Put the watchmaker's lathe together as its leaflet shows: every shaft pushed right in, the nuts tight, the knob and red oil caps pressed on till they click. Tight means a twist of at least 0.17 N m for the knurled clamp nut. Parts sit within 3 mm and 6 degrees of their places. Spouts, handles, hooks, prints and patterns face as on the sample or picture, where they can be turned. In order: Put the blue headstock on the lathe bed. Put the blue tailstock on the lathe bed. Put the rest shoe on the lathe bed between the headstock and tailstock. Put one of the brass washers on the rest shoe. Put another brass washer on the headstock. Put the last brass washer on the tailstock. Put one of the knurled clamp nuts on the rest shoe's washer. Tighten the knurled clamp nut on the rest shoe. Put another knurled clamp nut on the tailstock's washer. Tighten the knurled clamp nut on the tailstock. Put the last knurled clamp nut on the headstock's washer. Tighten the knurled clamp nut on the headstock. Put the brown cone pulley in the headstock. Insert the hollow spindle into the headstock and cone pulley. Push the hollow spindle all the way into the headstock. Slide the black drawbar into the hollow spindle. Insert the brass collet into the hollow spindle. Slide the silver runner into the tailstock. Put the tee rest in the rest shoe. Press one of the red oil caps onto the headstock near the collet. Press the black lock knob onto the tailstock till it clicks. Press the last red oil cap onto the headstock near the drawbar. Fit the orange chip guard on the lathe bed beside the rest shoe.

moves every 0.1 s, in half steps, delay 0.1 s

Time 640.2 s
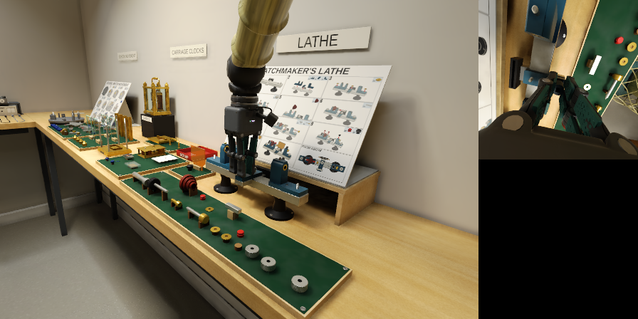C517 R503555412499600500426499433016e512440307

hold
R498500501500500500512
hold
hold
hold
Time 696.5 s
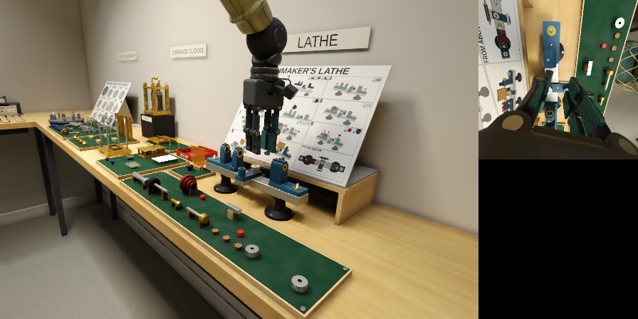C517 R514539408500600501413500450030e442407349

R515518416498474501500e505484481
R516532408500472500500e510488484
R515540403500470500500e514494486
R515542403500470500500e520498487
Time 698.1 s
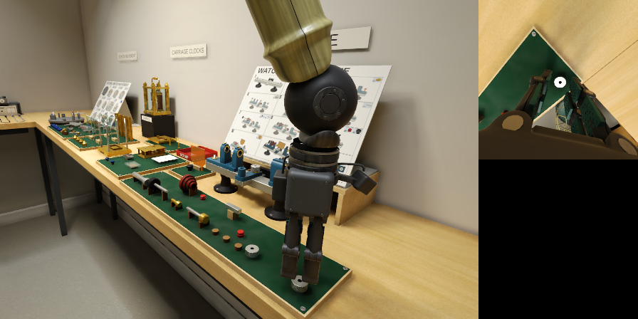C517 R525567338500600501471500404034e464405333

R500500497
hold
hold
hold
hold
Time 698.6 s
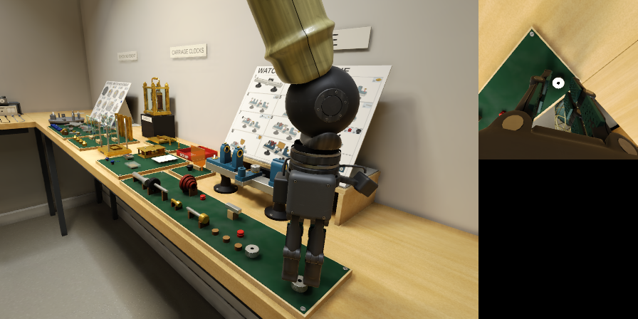C517 R525567338500600501472501404034e465405332

R500510500
R500520500
R500526500
R500522500
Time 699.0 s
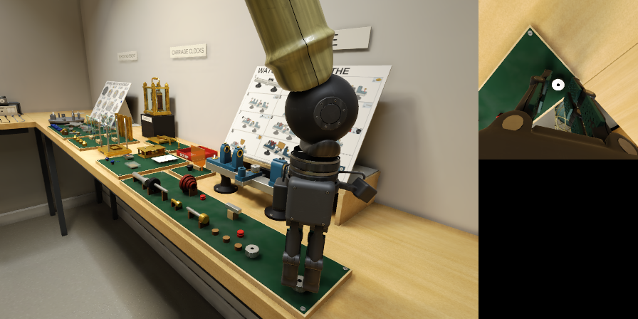C517 R525570338500600501472500404034e466406332

R498514501
R498506501500500500466
hold
hold
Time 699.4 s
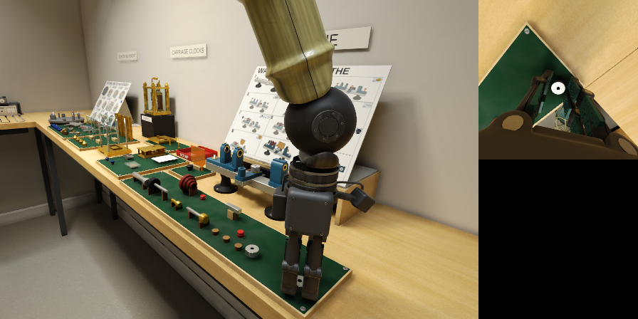C517 R525573338499600500471500404023e469409333

R500500500
R498498501
R501490504500498500500
R502482512500494500500
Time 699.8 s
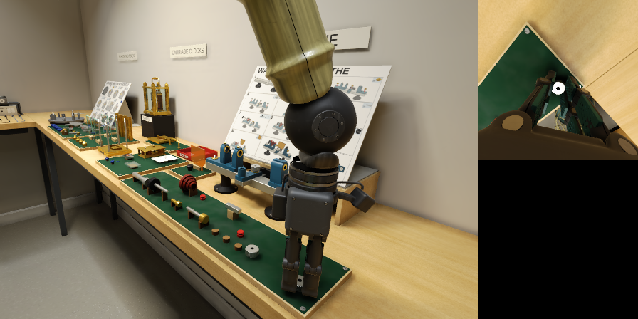C517 R525573338499600500472500404021e469409333

R504472527500480500500e469494519
R507466548499466498500e460496527
R509464569499454498500e463498524
R512462585500444500500e461504531
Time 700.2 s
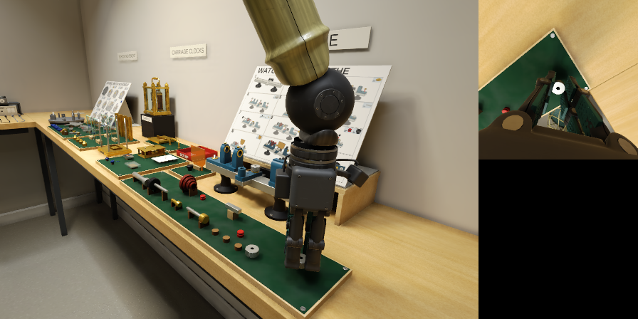C517 R526566346500600500490500400021e463407336

R513460590500440500500e467504526
R514460591500438500500e482500512
R514458591501438502500e483504514
R514460591503438500500e481510521
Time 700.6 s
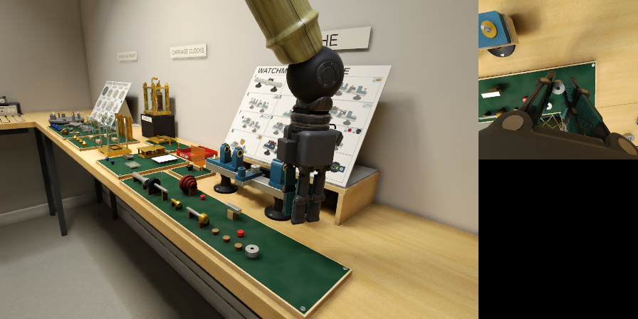C517 R530557366500600500537500407021e456408342

R512462592502438499500e492508512
R513460590500440500500e494510512
R513466577500446500500e491516520
R511478565502456499500e500514516
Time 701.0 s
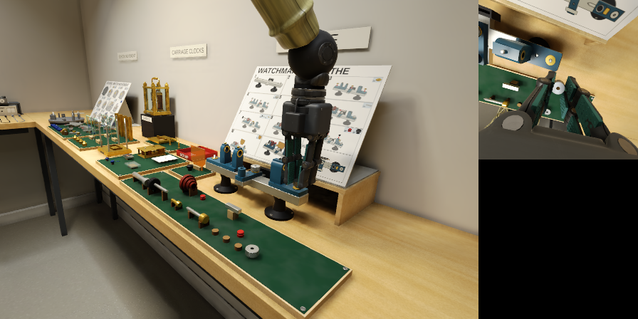C517 R533549386500600500575500433021e453410346

R506496546503470500500e512514506
R504510527501480502500e515514503
R502520512e512512503
R501520504
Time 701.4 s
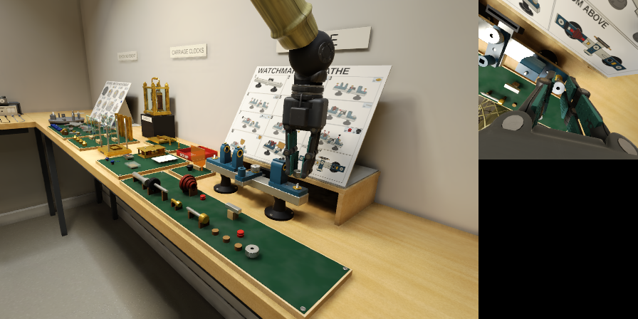C517 R535549395499600500587501451021e454414348

R498514501
R499506498
hold
hold
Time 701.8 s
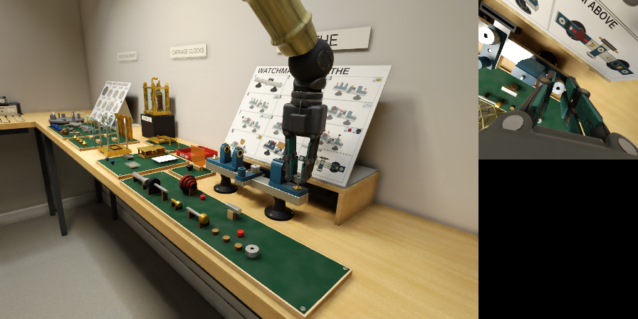C517 R534552395499600500587501451021e455416349

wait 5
R500500500
R500504500
R500506500
R500508500
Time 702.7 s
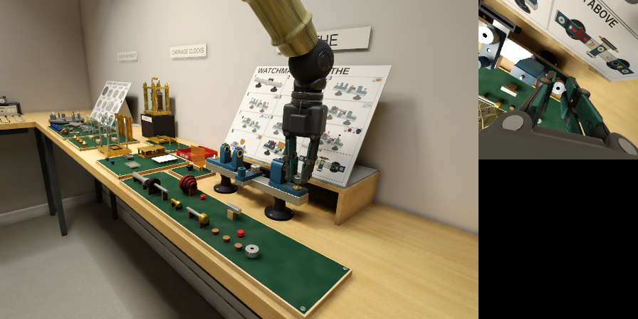C517 R535552395499600500587501451021e455416349

R498506501
R498506501
R500508500
R500508500e496510511
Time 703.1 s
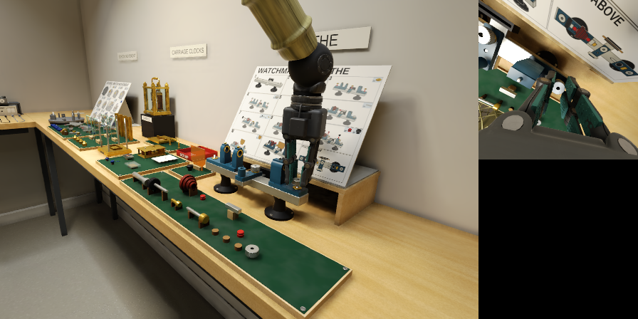C517 R535554395499600500587501451021e456417350

R500508500
hold
R500510500498498501500
hold
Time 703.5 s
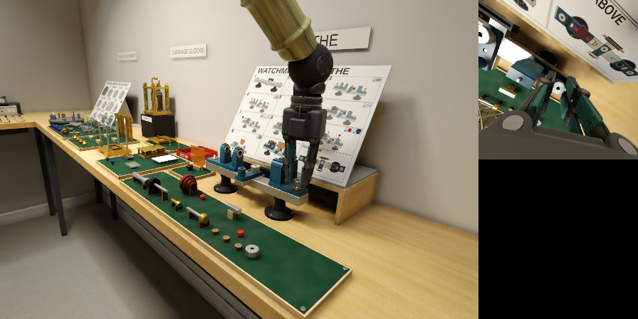C517 R535554395499600500587501450021e455417351

R500508500500500500500
R500508500500510500500
R500504500500524500500
R498502501500534500500
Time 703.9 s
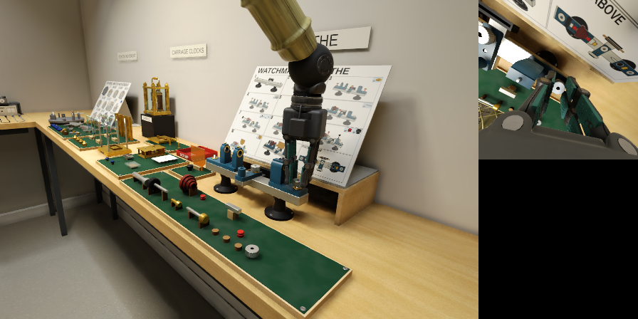C517 R535554395499600500586501449020e455418351

R498502501500540500500
R498502501500532500510
R498502501500514500508
hold
